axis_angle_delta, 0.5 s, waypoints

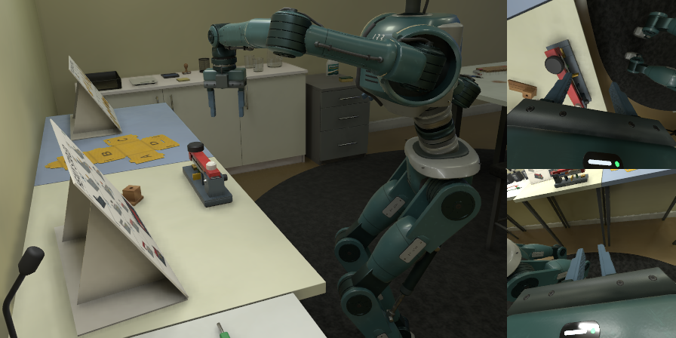R 80 -400 125, 68 57 -47, 64 -77 0, 25. L 524 64 193, 0 -1 -100, -100 5 0, 70. Base. Camera 295 1312 524, 12 -92 -37, -99 -11 -4

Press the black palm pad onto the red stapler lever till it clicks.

right position: 0.0 0.0 0.0
left position: -1.2 -0.2 0.7; rotation: 0.10 0.98 -0.17 0.4
base: 0.0 0.0 0.0
